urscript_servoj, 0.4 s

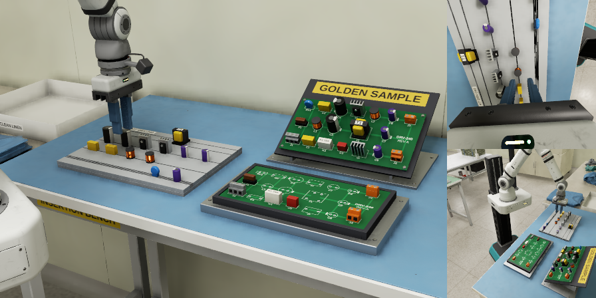R joints -31 32 116 -1 33 98, 463 244 94, 0 -1 -100, -91 -41 1, 24. Torso joints 569. Base. Camera -53 -915 553, 51 76 -39, 82 -57 -5
servoj([-0.5467, 0.5547, 2.0202, -0.0088, 0.5747, 1.7033])
rq_move(198)
set_torso([0.569])
set_base([0.000, 0.000, 0.0000])

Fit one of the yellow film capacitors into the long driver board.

servoj([-0.6397, 0.6204, 1.9706, 0.0031, 0.5564, 1.7857])
